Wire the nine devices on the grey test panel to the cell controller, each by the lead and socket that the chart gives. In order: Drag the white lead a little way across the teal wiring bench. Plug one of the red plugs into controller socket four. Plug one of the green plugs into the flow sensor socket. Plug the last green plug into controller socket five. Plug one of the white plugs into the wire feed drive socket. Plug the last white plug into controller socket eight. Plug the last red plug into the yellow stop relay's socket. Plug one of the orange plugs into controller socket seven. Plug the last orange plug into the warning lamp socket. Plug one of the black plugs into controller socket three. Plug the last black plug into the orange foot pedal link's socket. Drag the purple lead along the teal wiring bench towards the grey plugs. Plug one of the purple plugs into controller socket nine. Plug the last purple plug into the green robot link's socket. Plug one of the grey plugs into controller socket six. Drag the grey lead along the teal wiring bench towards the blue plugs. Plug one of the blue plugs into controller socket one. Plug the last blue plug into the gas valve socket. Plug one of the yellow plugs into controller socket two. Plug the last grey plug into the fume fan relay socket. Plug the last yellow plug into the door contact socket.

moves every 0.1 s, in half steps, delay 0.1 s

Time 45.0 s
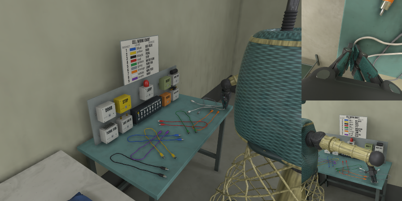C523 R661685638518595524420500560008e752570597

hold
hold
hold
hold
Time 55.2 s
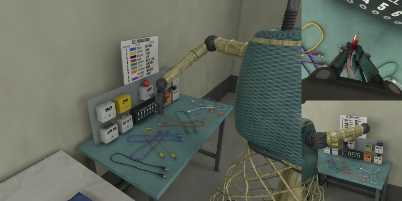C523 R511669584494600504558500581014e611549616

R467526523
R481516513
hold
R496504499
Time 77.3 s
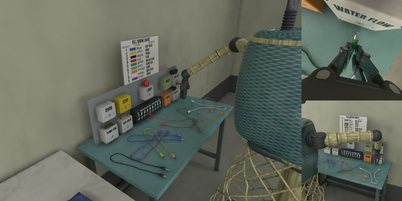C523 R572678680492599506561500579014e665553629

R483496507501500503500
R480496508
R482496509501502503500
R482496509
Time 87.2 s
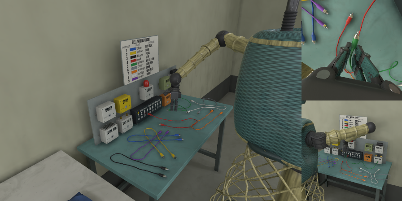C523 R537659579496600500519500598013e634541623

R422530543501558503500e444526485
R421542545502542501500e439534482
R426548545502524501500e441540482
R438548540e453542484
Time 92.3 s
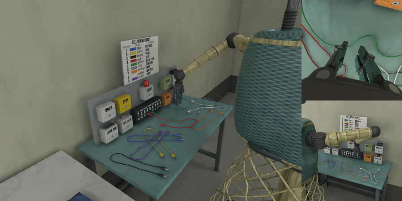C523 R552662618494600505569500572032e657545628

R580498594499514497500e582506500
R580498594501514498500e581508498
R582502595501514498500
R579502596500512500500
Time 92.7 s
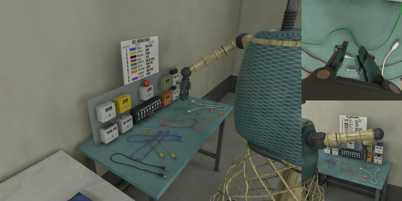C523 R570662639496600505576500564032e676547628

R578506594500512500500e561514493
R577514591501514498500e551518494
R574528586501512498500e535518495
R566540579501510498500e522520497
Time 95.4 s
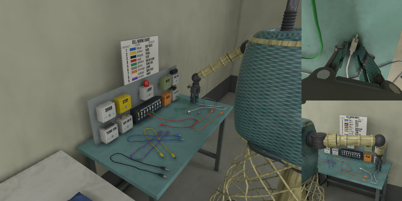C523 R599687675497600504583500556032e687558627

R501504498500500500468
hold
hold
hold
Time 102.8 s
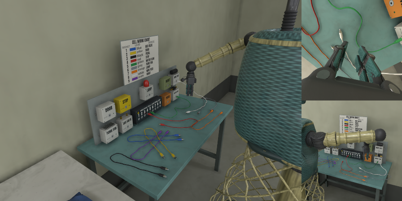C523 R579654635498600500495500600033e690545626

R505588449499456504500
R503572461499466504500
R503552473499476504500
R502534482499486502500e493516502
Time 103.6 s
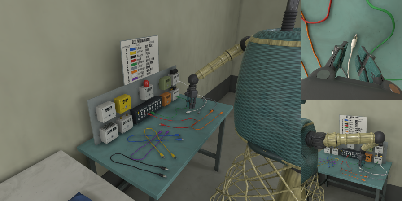C523 R580675624495600498461500592033e684552628

hold
hold
hold
R500500500
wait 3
R500510500
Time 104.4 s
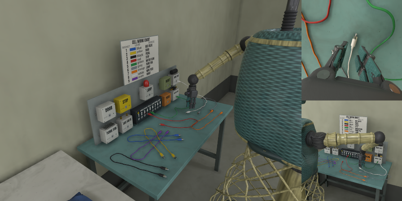C523 R580675624495600498461500592033e684552628

R499524502500498500500
R499540504500496500500
R499548502500496500500
R499542502e482520502
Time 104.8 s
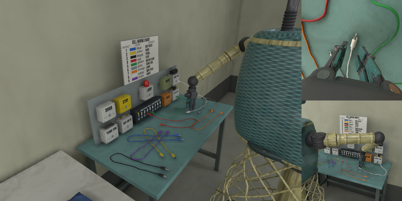C523 R580680624495600498460500592033e681554628

R500530500e491518501
R499514497
hold
R499504497500500500467
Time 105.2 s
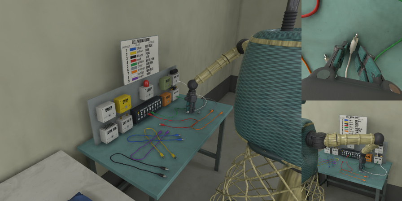C523 R580687625495600498459500591033e679557628

hold
hold
hold
hold
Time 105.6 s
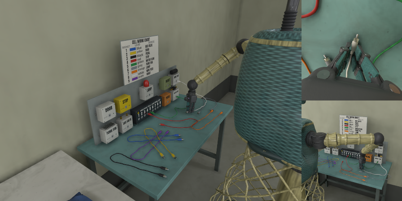C523 R580687625495600498459500591013e678557628

hold
R503494499
R501482498
R497458497500502500500
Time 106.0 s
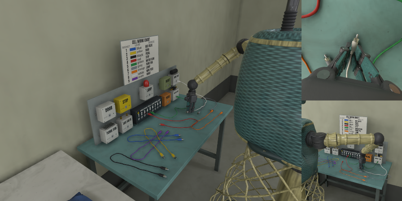C523 R580686625495600498459500591013e679556628

R493438496500508500500
R481418494500522500500e516476497
R468408489500538500500e505472497
R455408485499552497500e487468500
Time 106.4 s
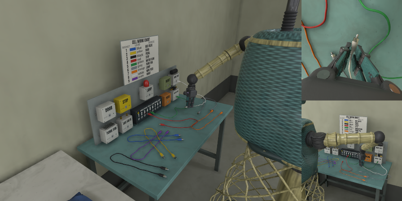C523 R577672623494600499470500595013e683552628

R441418480499560497500e468468502
R429444474501562498500e442476504
R419472471501562498500e423482504
R408500471501562498500e400496502
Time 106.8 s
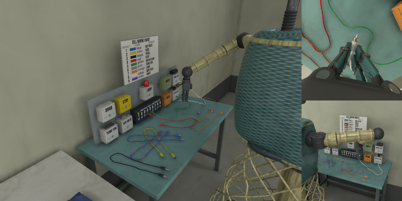C523 R564657619495600501514500599013e676546628

R400524471500560500500
R399538479500552500500
R404544491500540500500
R414548505499526502500e409534488
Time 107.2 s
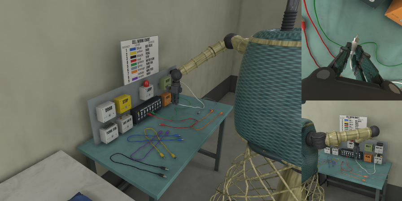C523 R541664614497600502555500583013e646547627

R425550515501514503500e426538488
R437546519501506503500e437536487
R447538520e447532488
R465528516
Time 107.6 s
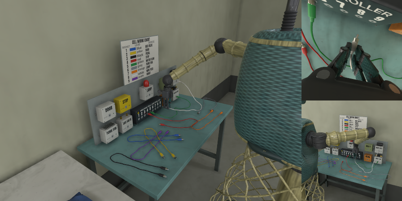C523 R526673617497600502561500579013e631555624

R479516512
R494510506
hold
hold
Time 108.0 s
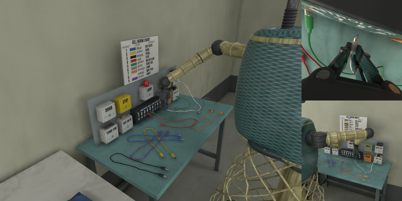C523 R523676619496600502561500580013e629557623

hold
R493498502e497504501
R485498506e489506496
R483498507e489506496
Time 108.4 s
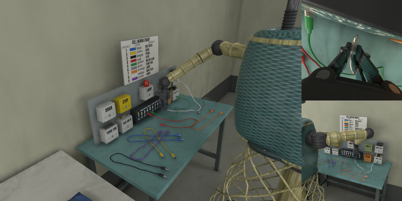C523 R522676619496600502560500580013e629557623

R482496509e487502496
R487500508e489504496
R487498508502502501500e491504497
R487498513
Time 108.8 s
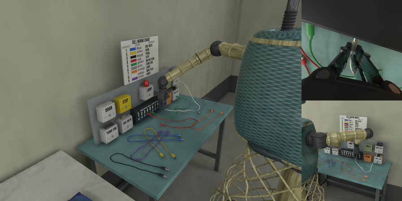C523 R519676621497600502561500580013e625558622

R487498513
hold
hold
R499498502
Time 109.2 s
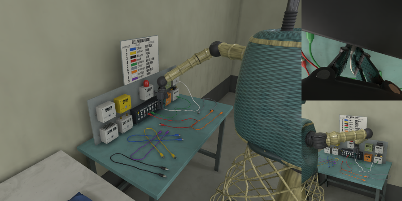C523 R518676621497600502561500579013e624559622

R504498499
hold
hold
R504496499500500500510
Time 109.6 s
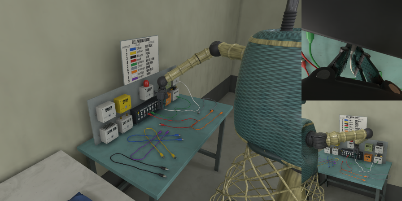C523 R518676621496600502561500579013e625558622

hold
R503498499
hold
hold
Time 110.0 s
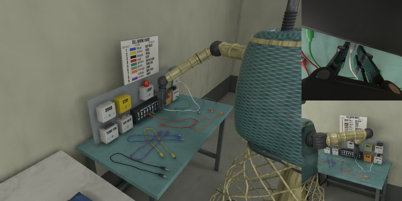C523 R519675622496600502561500579024e626558622

R499500497
hold
hold
hold
R503490499
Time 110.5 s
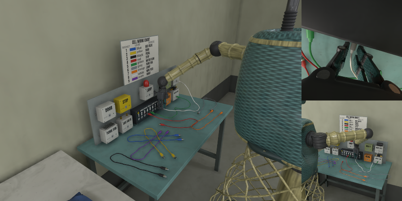C523 R518676621496600502561500579023e625558622

R503478497
R507462492
R511452480500500500503e519476506
R525456451e531472508
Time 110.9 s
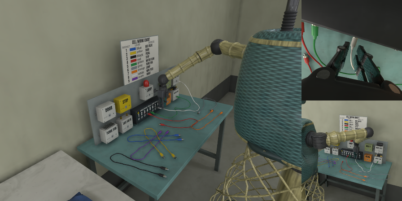C523 R520668619496600503561500579026e628554623

R543470424501500498504e529474508
R550480403e532472506
R545482393498496499500e516478503
R521500387498488499500e489490496
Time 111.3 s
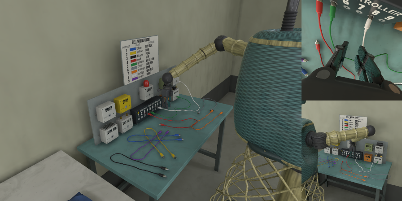C523 R528664603496600503560500580030e633549624

R493518388500480500500e452500486
R472538396500478500500e432520481
R461538409500478500503e429526478
R468538426498482499500
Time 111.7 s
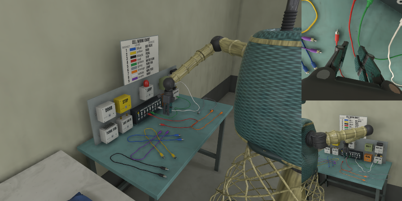C523 R525669578495600503547500588031e622550621

R477534444498488499500
R482518465499492502500
R489514477
R494506487500498500500
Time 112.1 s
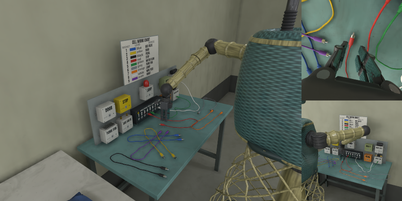C523 R521675569495600502541500591033e614553617

R497502495500498500500
R500500500
R502498501
R502498501
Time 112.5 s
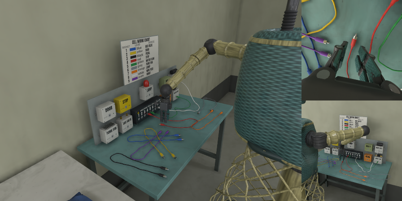C523 R521675569495600502540500592033e613553617

hold
R500506500e502508501
R500516500e501520503
R500532500
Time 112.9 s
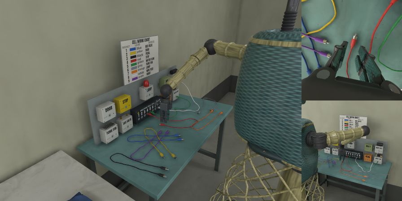C523 R521676569495600502540500592033e613554617

R499546502
R500552500500502500500
R500538500
R501522498
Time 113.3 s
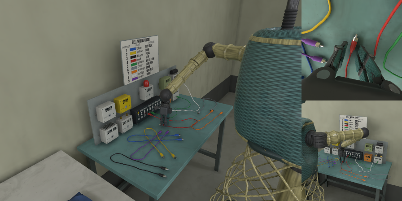C523 R521685569496600502541500591033e611559616

hold
hold
R500504500500500500490
R500504500499500502490
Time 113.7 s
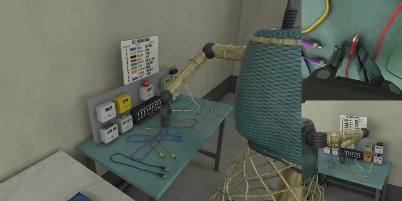C523 R521687569496600502541500591030e610560616

R501504498499500502490
R501504498500500500490
R501504498500500500478
hold
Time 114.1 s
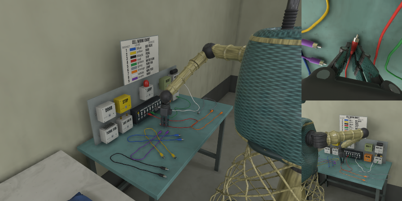C523 R521687569496600502541500591014e610560616

hold
hold
R500494500
R498480499
R497458497
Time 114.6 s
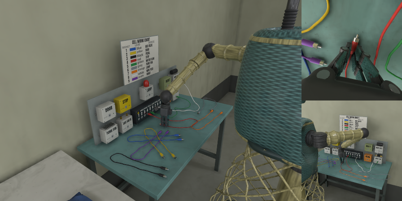C523 R521687569495600502541500591013e611560616

R494436494e511466506
R484416486500504500500e504456501
R473404478501508498500e493450496
R464394469499510497500e481442487
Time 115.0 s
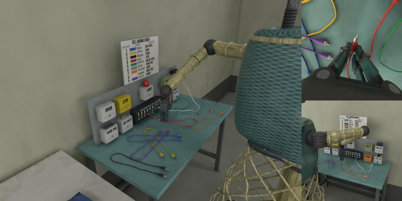C523 R520674568495600502542500591013e612553617

R456390462499510497500e474444483
R448396453501512498500e465450478
R438406445500512500500e451456469
R427424435500512500500e434462457
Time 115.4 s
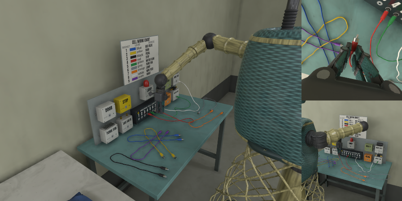C523 R509648558496600503550500586013e604539611

R418442430500512500500e424476449
R409458431500512500500e418488443
R404474440500510500500e419502441
R400486464500506500500e426512444
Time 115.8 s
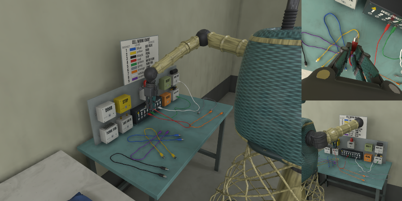C523 R494638546497600503557500582013e591536603

R403498486499504502500e435520449
R416504505e450524460
R432508513e462522468
R453508514e475518479
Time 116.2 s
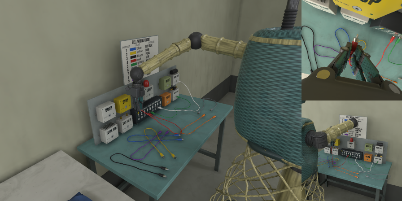C523 R473636541497600502560500580013e577539591

R471506511
hold
R499500504
hold
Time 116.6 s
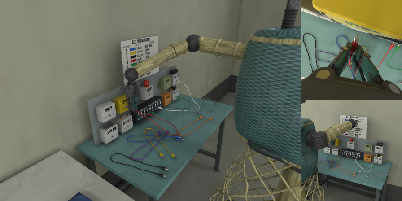C523 R466638543497600502560500580013e573542588

hold
hold
hold
hold
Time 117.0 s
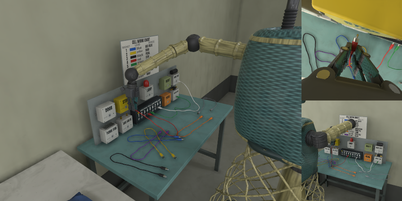C523 R466638543496600502560500580013e573542588

hold
hold
hold
hold
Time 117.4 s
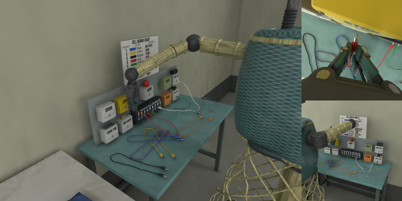C523 R466638543496600502560500580013e573542588

R500500500
R493500502
R487500502
R484500503
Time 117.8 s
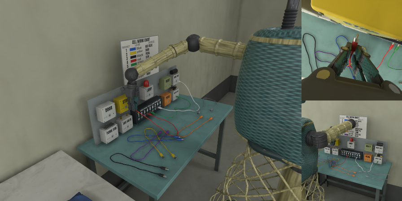C523 R465638544496600502560500580013e572542587

R485500506
R487498508
R488498511
R485500512
